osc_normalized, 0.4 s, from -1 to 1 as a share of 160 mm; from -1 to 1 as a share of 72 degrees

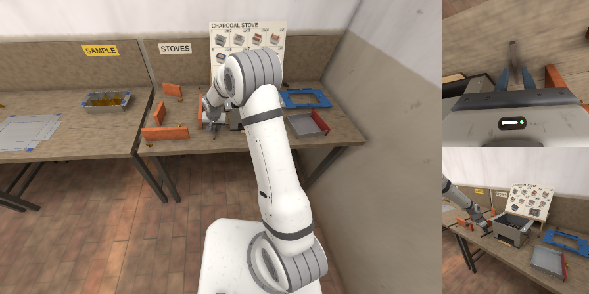R 628 250 35, 27 0 -96, 3 100 0, 28. Base. Camera -1 157 674, 62 6 -78, 10 -100 0

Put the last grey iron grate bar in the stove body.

[-0.114, 0.005, 0.099, 0.003, 0.172, -0.002, 0.49, 0.000, 0.000, 0.000]
